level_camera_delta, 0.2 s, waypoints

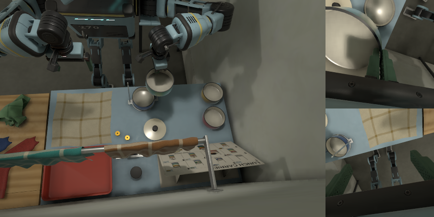R -266 707 429, 0 100 0, -100 0 -6, 110. L 54 804 499, 0 100 1, -23 -1 97, 4. Base. Camera 1106, 9 93 36, 99 -10 0

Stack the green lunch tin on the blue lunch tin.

R500501500 L462499516500503500496
